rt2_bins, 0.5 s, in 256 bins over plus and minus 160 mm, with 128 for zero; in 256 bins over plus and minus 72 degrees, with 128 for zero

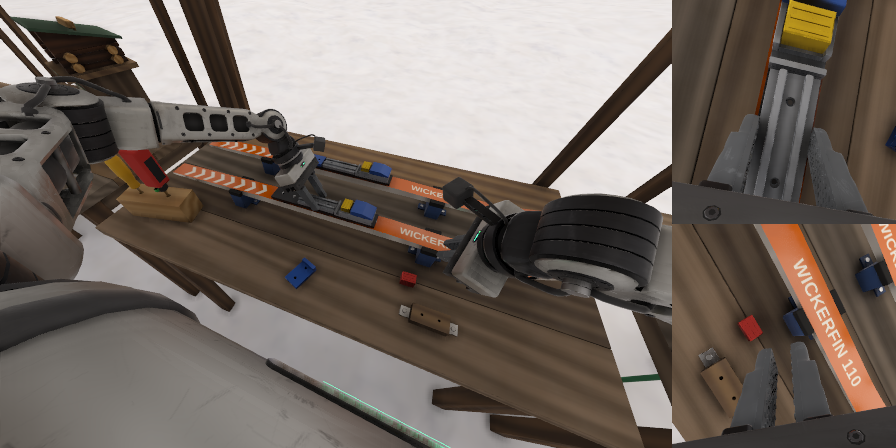R 371 -69 193, 45 22 -87, 88 -25 39, 13. L 479 237 93, 2 -49 -87, -100 -3 0, 39. Base. Head 23 52. Camera 110 30 519, 57 24 -78, 39 -92 0

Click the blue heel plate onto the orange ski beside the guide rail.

0 128 128 128 128 128 128 225 128 128 137 129 128 128 121 128 128 128 128 128
